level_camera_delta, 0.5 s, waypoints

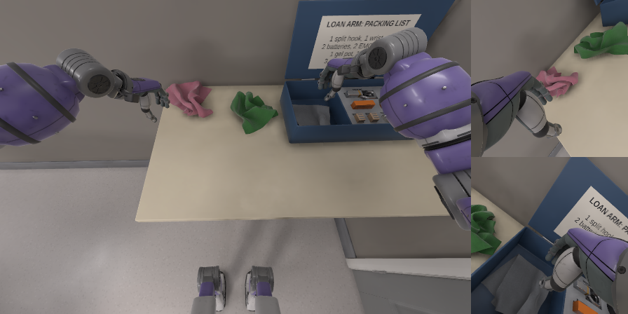R 289 390 469, 0 100 6, -9 -6 99, 35, tips 15 22 124, 21 72 125, 4 72 125, -13 72 121. L -241 415 407, 0 100 0, -34 0 -94, 50, tips 15 -14 124, 21 -79 126, 4 -80 126, -12 -80 122. Base. Head 0 60. Camera 1285, 0 87 50, 100 0 0

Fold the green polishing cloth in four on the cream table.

R498484490499498500500t500500500i500500500m500500500r500500500 L500500500500500500501t500500500i500500500m500500500r500500500
